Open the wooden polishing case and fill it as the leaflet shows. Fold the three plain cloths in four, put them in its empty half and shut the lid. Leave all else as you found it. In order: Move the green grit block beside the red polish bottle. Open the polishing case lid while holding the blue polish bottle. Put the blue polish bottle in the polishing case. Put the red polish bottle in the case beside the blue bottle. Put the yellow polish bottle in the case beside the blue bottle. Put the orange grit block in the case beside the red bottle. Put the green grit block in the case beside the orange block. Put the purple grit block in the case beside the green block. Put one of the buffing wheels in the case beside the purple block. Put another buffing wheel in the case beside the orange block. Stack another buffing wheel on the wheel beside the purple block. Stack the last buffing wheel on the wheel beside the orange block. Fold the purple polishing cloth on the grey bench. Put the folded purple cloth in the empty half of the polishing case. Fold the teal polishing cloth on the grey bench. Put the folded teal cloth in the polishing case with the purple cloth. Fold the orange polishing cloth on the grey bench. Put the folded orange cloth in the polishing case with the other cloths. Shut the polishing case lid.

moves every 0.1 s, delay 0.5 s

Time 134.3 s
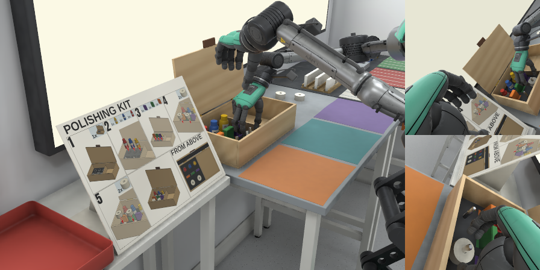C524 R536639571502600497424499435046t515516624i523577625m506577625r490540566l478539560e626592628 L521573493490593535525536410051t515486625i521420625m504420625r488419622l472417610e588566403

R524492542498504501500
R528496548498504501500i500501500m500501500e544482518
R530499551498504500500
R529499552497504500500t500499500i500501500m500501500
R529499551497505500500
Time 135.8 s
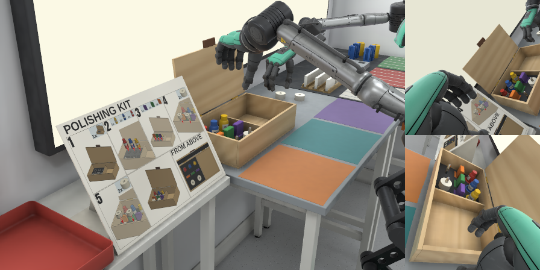C524 R568624628497599488415491449055t515512624i524582625m506582625r490540566l478539560e670565638 L521573493490593535525536410051t515486625i521420625m504420625r488419622l472417610e588566403

R525512547498504501500
R525512548498504500500
R525513547498504500500
R523515543499503500500
R520516537500502500500
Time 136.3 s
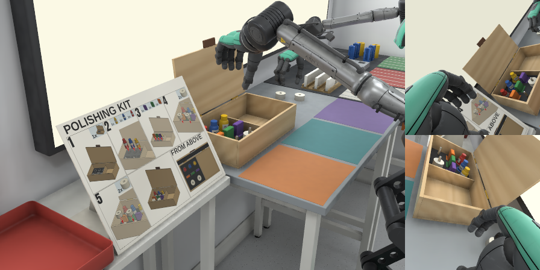C524 R581629652494599485411488455055t515512624i524582625m506582625r490540566l478539560e675562637 L521573493490593535525536410051t515486625i521420625m504420625r488419622l472417610e588566403

R515519528500501500500
R511520521
R508519514
R505514510
R503507505
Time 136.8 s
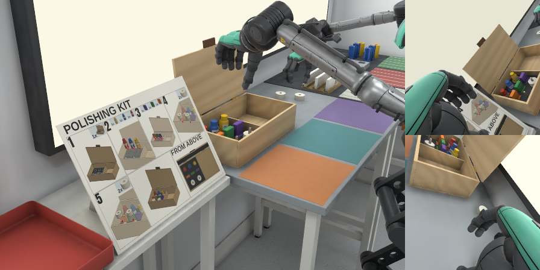C524 R594636675492598482409486461055t515512624i524582625m506582625r490540566l478539560e671567638 L521573493490593535525536410051t515486625i521420625m504420625r488419622l472417610e588566403

R501502502
hold
hold
hold
hold
